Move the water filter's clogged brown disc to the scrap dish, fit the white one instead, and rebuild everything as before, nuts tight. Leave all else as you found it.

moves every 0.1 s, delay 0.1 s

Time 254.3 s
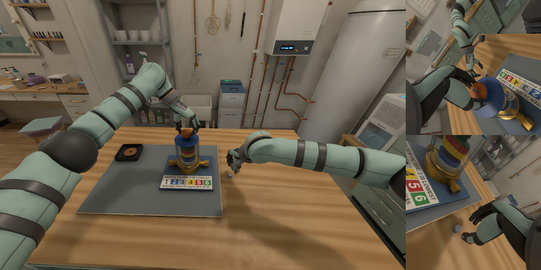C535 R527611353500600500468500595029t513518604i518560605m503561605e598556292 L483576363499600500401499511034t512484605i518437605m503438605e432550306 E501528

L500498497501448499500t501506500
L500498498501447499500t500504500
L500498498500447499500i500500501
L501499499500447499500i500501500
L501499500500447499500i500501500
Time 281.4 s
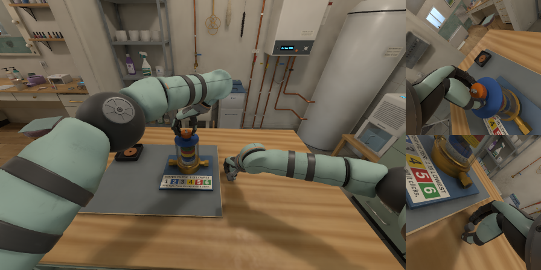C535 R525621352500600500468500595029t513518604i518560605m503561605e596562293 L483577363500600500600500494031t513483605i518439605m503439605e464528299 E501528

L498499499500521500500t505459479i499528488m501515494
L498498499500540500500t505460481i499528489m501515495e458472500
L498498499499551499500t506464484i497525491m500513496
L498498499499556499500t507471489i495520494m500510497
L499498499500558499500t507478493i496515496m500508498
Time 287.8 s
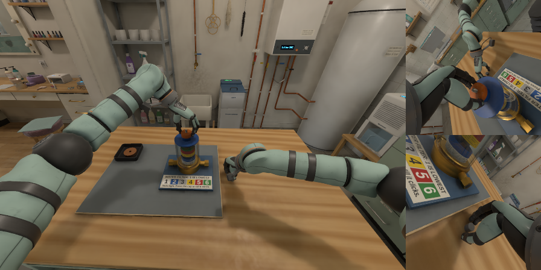C535 R525621351500600500468500595030t513518605i518560605m503561606e596562292 L483576362501600500401501513029t508482604i518440606m503441605e428551305 E501528

Rt500501500 L499498498500507501500t511478494i499514496m500507498
Rm500500499 L499498497500515501500t510482495i498511497m500505498
L499498497500517500500t509484496i498510498
Rt500501499 L499498497500515501500m500504499
L499498496500509501500t505483496i500512497
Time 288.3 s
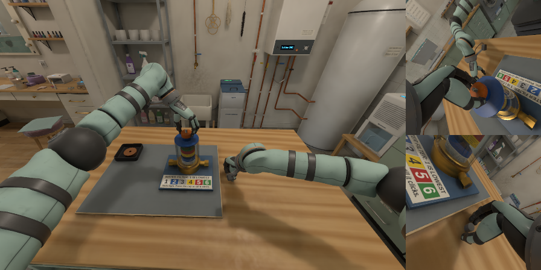C535 R525621351500600500468500595030t513517605i518560605m503561605e596562292 L483576363501600500406501533029t515482604i517439606m503443604e437548306 E501528

Lt503482495i500514496
L498498495501501501500i500513497m501503499
Li500513497
Lt502480495i500514497m501504499
Lt502482496i500513497
Rt500504500i500497500m500496500 Lt501492499i500506499m500502500
Lt500501500i500499500m500499500
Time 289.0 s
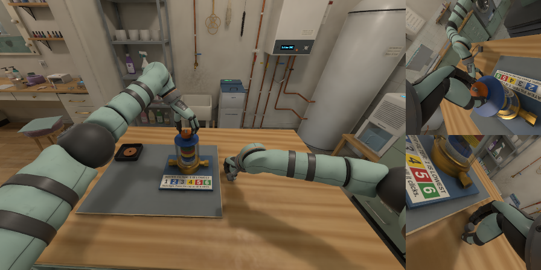C535 R525621351500600500468500595029t513518604i518560605m503561605e596562292 L483576363500600500408500539028t517482605i517439606m503443605e442546306 E501528

Ri500497500m500496500
Rt500503500i500497500m500496500 Lt500501500i500498500m500498500
Rt500503500i500497500m500496500 Lt501502500i500498500m500498500
Rt500503500i500497500m500496500 Lt501503500i500496500m500496500
Rt500503500i500497500m500496500 Lt499508500i500493500m501489500
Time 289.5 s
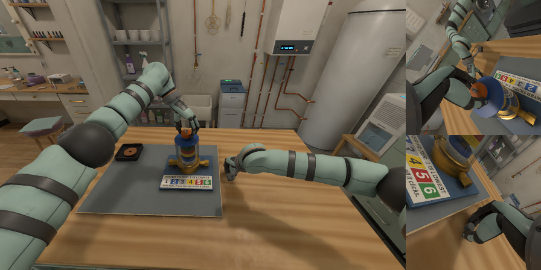C535 R525621352500600500468500595019t513523604i518555605m503555605e596562292 L483576363500600500408500539033t516484605i517437606m502440605e442546306 E501528

Rt500503500i500497500m500496500 Lt497506500i501495500m501489500
Rt500503500i500496500m500496500 Lm501494500
Rt500499500m500495500 Lt497501500
Rt500501500i500501500m501500500
Rt500506498i500499499m500500499
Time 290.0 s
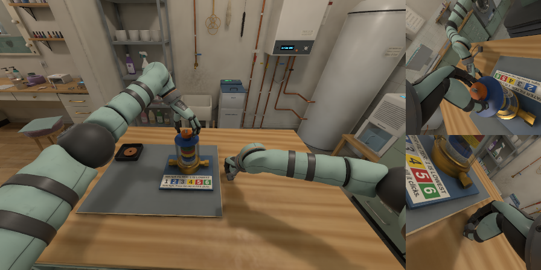C535 R525621352500600500468500595013t513525605i518551605m503549605e596562293 L483576363500600500408500539048t514491605i518431606m504430605e442546306 E501528

Rt501511497i500496499m500499499
Rt500508498i500496499
Rt500506499m500497499 L499493497500493500500
Rt500505499 L499486497500483500500
L498483497500478499500
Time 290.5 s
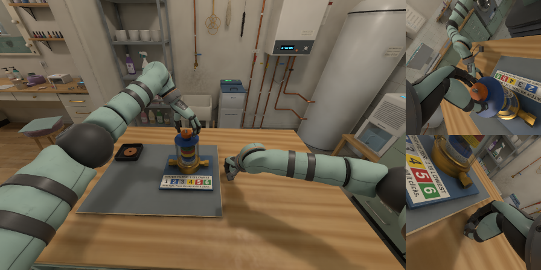C535 R525621352500600500468500595011t513527604i518552605m503550605e596562292 L483575363500600500406500535048t513491605i518431606m504430605e440546306 E501528

Rt500506499i500495499m500496499 L497481497500479499500
R499487499 L485481497500484499500
R498471500t500507498 L470481496500490500500
R489455502t500508498 L453483495500491500500
R479443504t500509497 L439485494500489499500
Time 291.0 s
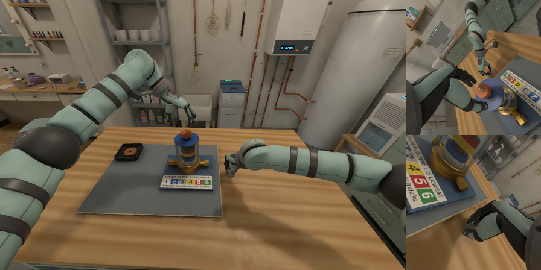C535 R525615352500600500468500595010t513527605i518550605m503549605e596559293 L476566362500600500400500503048t513491605i518431606m504430605e422546304 E501528

R469438506i499495498 L432487494500487499500
R463439507m501496498 L431490494499487500500
R461442509 L432491494499487500500
R459444510 L433491493500486500500
R455450510 L435491494500487501500
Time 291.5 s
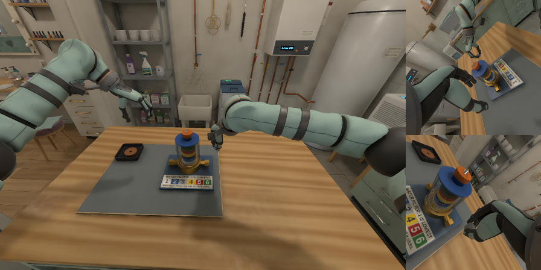C535 R508584356500600500468500595010t513527604i518550605m503549605e583542299 L441560359501600500402501479048t513491605i518431606m504430605e399546294 E501528

R453457510t501510497i500494498 L439492494500489501500
R460474509 L451494495500492501500
R471493507 L466495496500494501500
R484502504 L483496497
R495502502 L495497498
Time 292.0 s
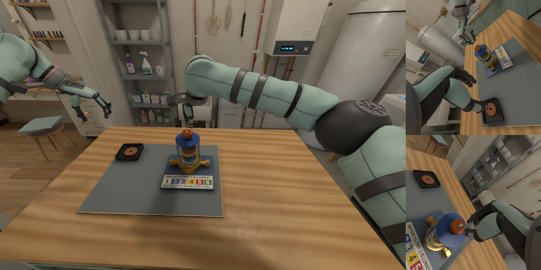C535 R486566362501600499468501595010t513527604i518550605m504549605e558533302 L411557357501600500408501460048t513491605i518431606m504430605e388543284 E501528

R500500500 L499497499
L500498499500499500500
R500499498 L501498498
L501498498500500500500
hold
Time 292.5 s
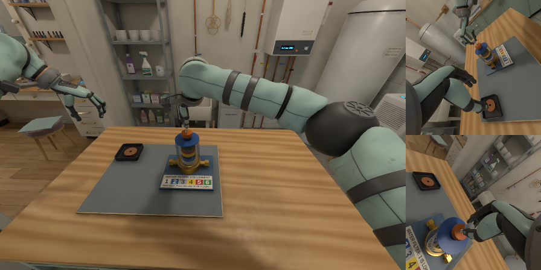C535 R483567363500600500468500595010t513527604i518550605m504549605e555534302 L408556357500600500409500459048t513491605i518431606m504430605e387543284 E501528

hold
hold
hold
hold
R502498498 L502498498
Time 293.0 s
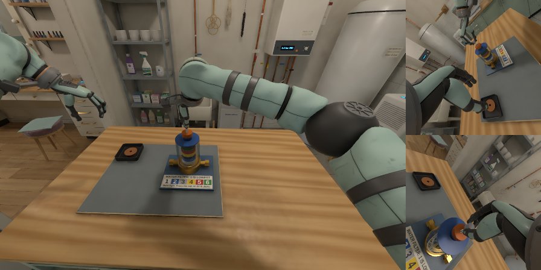C535 R483567363500600500468500595010t513527604i518550605m504549605e555534302 L408556357500600500409500459048t513491605i518431606m504430605e388543284 E501528

hold
hold
R503502498
R503505498
R502505498
R501503498
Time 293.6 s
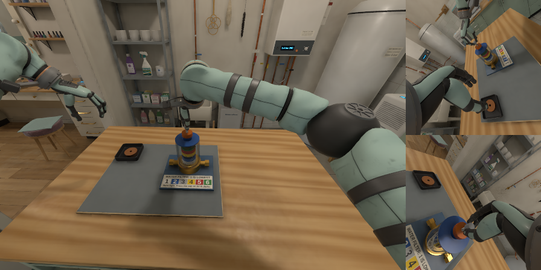C535 R484569362500600500468500595010t513527604i518550605m504549605e556534302 L409556357500600500409500459048t513491605i518431606m504430605e388543284 E501528

R501503498
R501504498
R502504499
R502503499
R501501498
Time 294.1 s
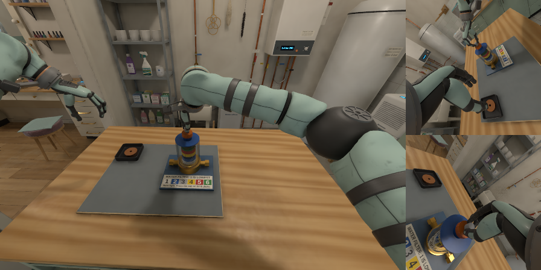C535 R484572362500600500468500595010t513527604i518550605m504549605e556536303 L409556357500600500409500459048t513491605i518431606m504430605e388543284 E501528

hold
hold
hold
Rt500505499i499497499m500497499
Rt500499500i500499500m500499500
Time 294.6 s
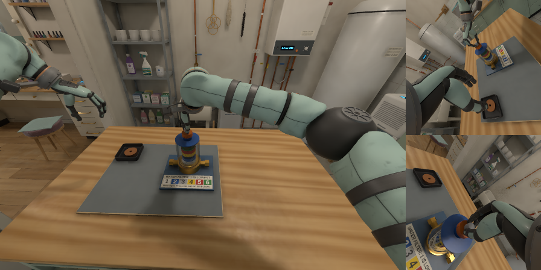C535 R484572362500600500468500595010t513527604i518550605m504549605e557536303 L409556357500600500409500459048t513491605i518431606m504430605e388543284 E501528

Ri500501500m500501500
Rt500499500i500502500m500502500
Rt500498500i500502500m500503500
Rt500497500i500503500m500503500
R502499499t500495500i500506500m500508500
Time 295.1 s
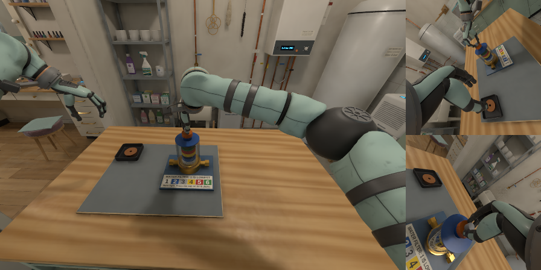C535 R484572362500600500468500595015t513525604i518553605m503552606e556536303 L409556357500600500409500459048t513491605i518431606m504430605e388543284 E501528

Rm500506500
hold
hold
R501493498499500500500i499500500
R500485499496500499500
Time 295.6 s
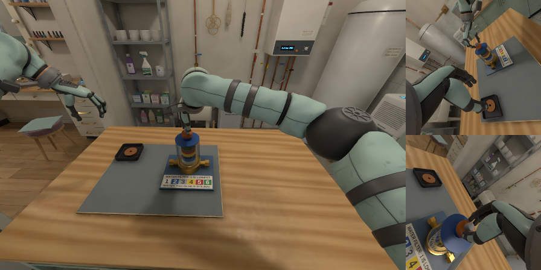C535 R484572362500600500468500595025t513521604i518559605m503559606e557536303 L409556357500600500409500459048t513491605i518431606m504430605e388543284 E501528

R500485500496500498500
R500492499498500499500
hold
hold
hold
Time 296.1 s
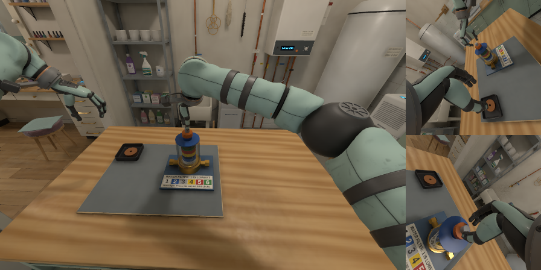C535 R484568362502600495468505595025t513520604i517558605m503559606e553534302 L409556357500600500409500459048t513491605i518431606m504430605e388543284 E501528

Rt500505500i500496500m500494499
R501498498
Ri500496500m500494500
Rt499504500i500496500m500495500
Rt499504500i500496500m500495500
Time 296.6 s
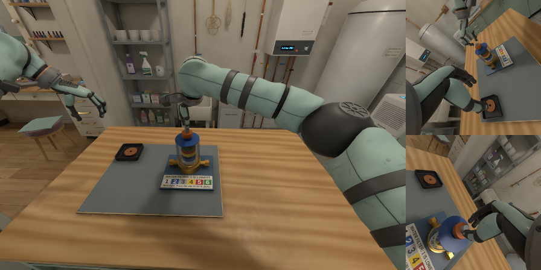C535 R484568362502600495468505595016t513525604i517554605m503552605e553534302 L409556357500600500409500459048t513491605i518431606m504430605e388543284 E501528

Ri500496500m500495500
Rt500504500i500495500m500495500
Rt500504500i500495500m500495500
Rt500504500i500495500m500495500
Rt500504500i500495500m500496500
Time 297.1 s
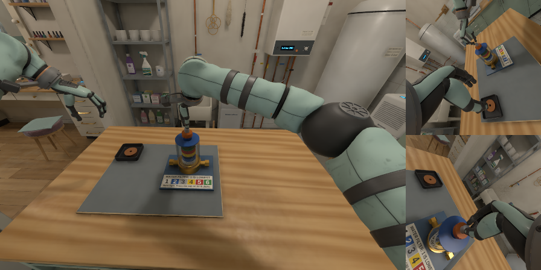C535 R484568362502600495468505595003t513531604i517547605m503545605e553534302 L409556357500600500409500459048t513491605i518431606m504430605e388543284 E501528

Rt500504500i500495500
Rt500505500
R501500498t500503499i500497499m500499499
R501501498t501508497i500494497m500497498
R502502499i500494498m500498499
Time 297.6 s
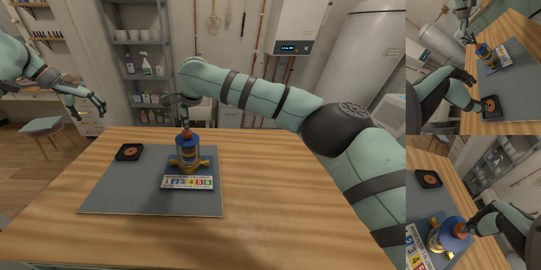C535 R484568362502600495468505595000t512535605i518543606m503542605e553534302 L409556357500600500409500459048t513491605i518431606m504430605e388543284 E501528

R502503499t501504499i500496499m500499500
R501504498
R501506499i499497499
R501509499t501504499i499498499
R501512499
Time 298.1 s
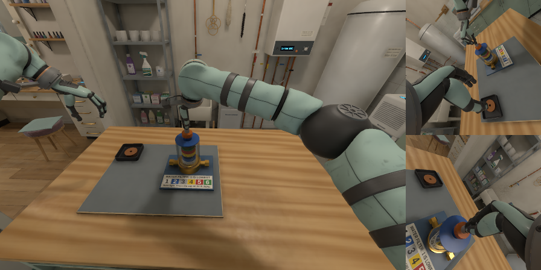C535 R484569363501600496468504595000t512534605i518541605m503540604e553535303 L409556357500600500409500459048t513491605i518431606m504430605e388543285 E501528

R502513499t501507498i500497499m500497500
Rt501508498i500496499 L502499500
R502510499
R502505499t501508497
R502500498t501504499i500499500m500502501
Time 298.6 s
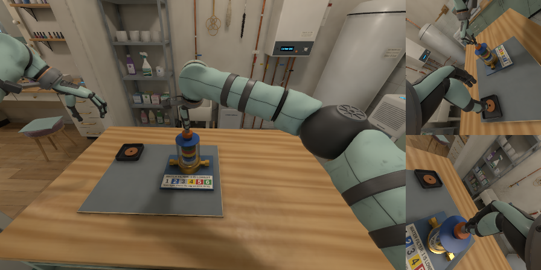C535 R484569363501600496468504595000t512534605i518541605m503538604e553535303 L409557357500600500409500459048t513491605i518431606m504430605e388543285 E501528

R501496498t501509497i499495498m500498499
R501494498t501504499i499499500m500502500
hold
Rt501505499i500499500
Rt501507498i500497499
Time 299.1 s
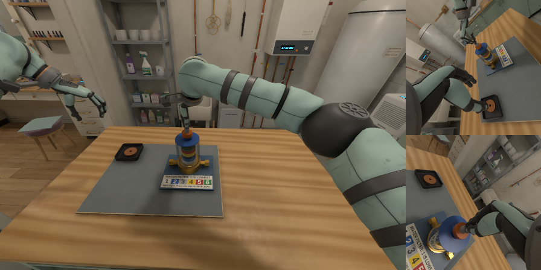C535 R484568362502600495468505595000t512534605i517542605m503541605e553534302 L409556357500600500409500459048t513491605i518431606m504430605e388543284 E501528

Rt501508497i500496498m500499499
Rt501505498i500497499m500500499
Rt501496500i500505501m500508501
Rt501486500i500515501m500513500
Rt500484500i500517500m500517500
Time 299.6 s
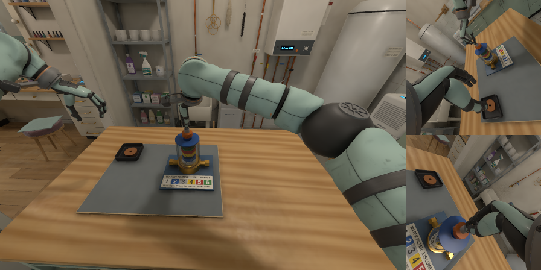C535 R484568362502600495468505595000t512534604i518545606m503545605e553534302 L409556357500600500409500459048t513491605i518431606m504430605e388543284 E501528

Rt500487500i500512499
hold
hold
hold
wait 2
R502500498501500501500
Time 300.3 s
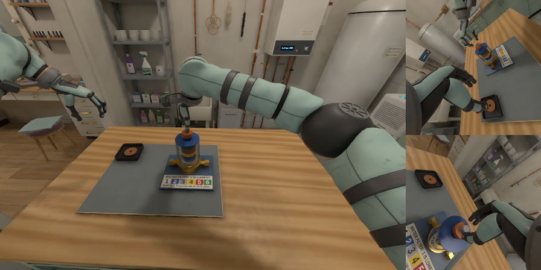C535 R484568362502600495468505595028t513519604i518559605m503560605e553534302 L409556357500600500409500459048t513491605i518431606m504430605e388543284 E501528

R502504498504500501500e506501500
R502508498505500501500
R501510498
R501509498
hold
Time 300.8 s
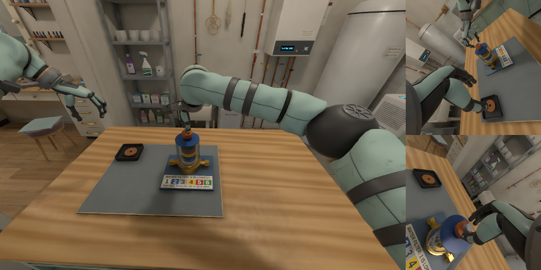C535 R484572362500600500468500595028t513519604i518559605m503560605e556535303 L409556357500600500409500459048t513491605i518431606m504430605e387543284 E501528

hold
hold
Rt500505500i499495500m501496500
hold
Rt500505500i500495500m500496501
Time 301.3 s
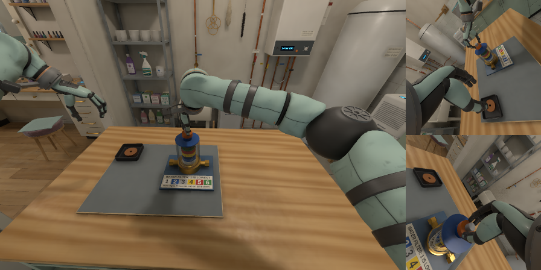C535 R484573362500600500468500595024t513521604i518557605m503558605e556536303 L409556357500600500409500459048t513491605i518431606m504430605e388543284 E501528

Rt500504500i500494500m500496501
Rt500504500i500495500m500495500
Rt500504500i500494500m500494500
Rt500504500i500499500m500494500
Rt500501500i500498499m500499500
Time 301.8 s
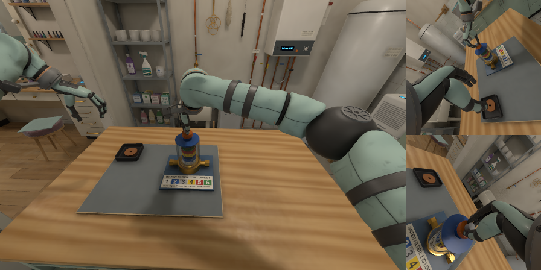C535 R484573362500600500468500595012t513526605i518551606m504551606e556536303 L409557357500600500409500459048t513491605i518431606m504430605e388543284 E501528

Rt500506498i500494498m500499498
Rt501510497i499490497m500497498
Ri499491497
Rt501510497m500496499
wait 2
R502497499
R502495499i500491497
Rt501512496
Rt501513496i499490497m501496498
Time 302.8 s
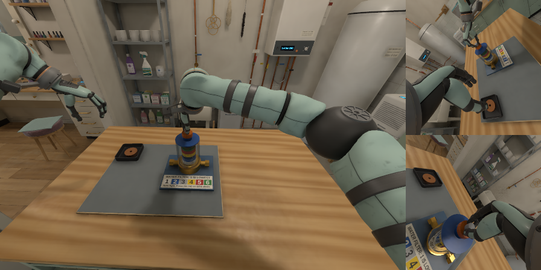C535 R484573362501600500468500595010t513527604i518550606m503550605e556536303 L409557357500600500409500459048t513491605i518431606m504430605e388543284 E501528

Rt501514495
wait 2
R502496498t500507498i500495498m500498499
Rt500500501i501500500m500499500
Rt500499500i500501500m500501500
Rt500499500i499501500m500502500
Rt500498499i499502499m500502499
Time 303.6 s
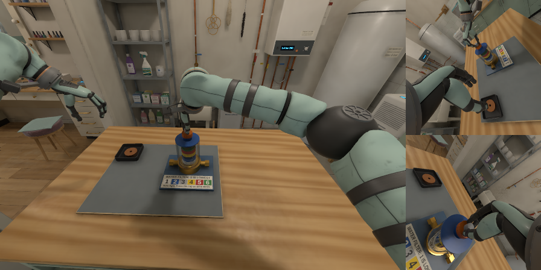C535 R484572362500600500468500595013t513525605i518551606m504551606e556536302 L409557357500600500409500459048t513491605i518431606m504430605e388543284 E501528

Rt500498500i500502500m500503500
Rt500493500i500509499m500507500
Rt500495500i500509499
Ri500505500
Ri500501500
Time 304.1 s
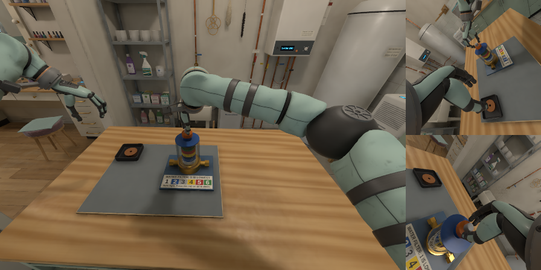C535 R484572362500600500468500595027t513520605i518560605m504558605e556535303 L409557357500600500409500459048t513491605i518431606m504430605e387543284 E501528

Ri500499500
hold
R503490498
R506476498
R520469495
R542471491
R560475489
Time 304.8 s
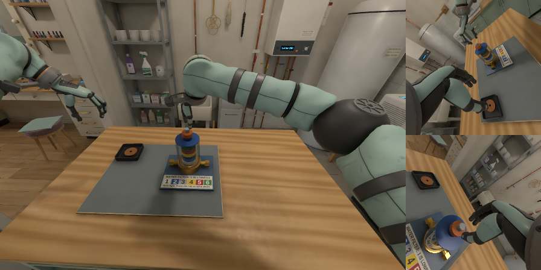C535 R488564362500600500468500595028t513519605i518560605m504559605e560532302 L409557357500600500409500459048t513491605i518431606m504430605e388543284 E501528

R568480488
R568484487
R565486487499500500500
R554488489
R538490492
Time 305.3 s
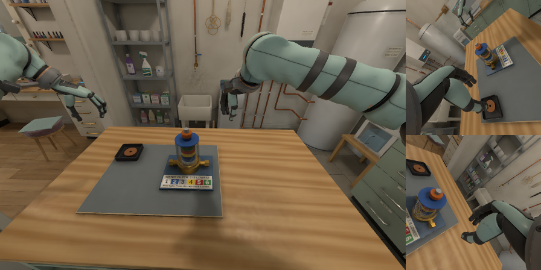C535 R521554356500600501468499595028t513519605i518560605m504559605e590529293 L409556357500600500409500459048t513491605i518431606m504430605e387543284 E501528

R524493495
R512496497
R505498499
R502499499
hold
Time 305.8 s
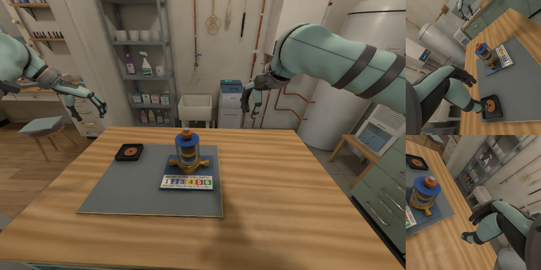C535 R533552354500600500468500595028t513519605i518560605m504559605e598528288 L408557357500600500409500459048t513491605i518431606m504430605e387543284 E501528

hold
hold
hold
hold
hold
